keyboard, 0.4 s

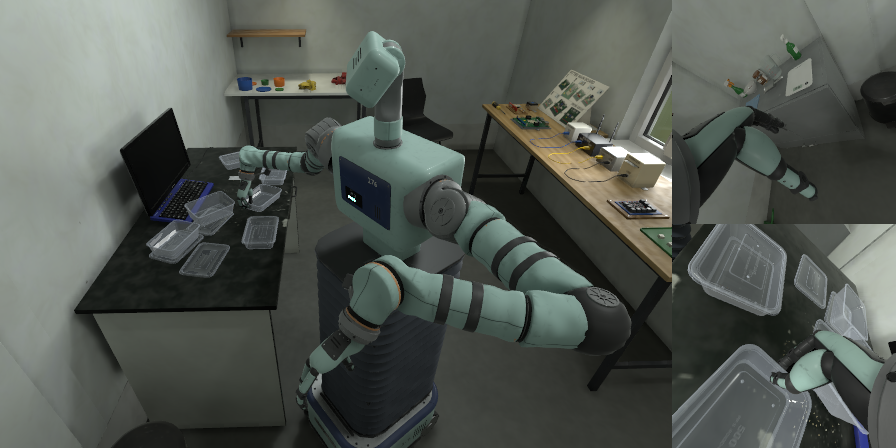R -358 846 1335, 11 97 21, -47 24 -85, 0, tips 13 33 104, 17 42 105, 4 43 105. L -15 578 368, 0 100 0, 80 0 60, 81, tips 13 10 103, 18 -89 104, 3 -90 105. Base. Camera 881, 0 57 82, 100 0 0

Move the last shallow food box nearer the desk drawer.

R> f10 i1 e2
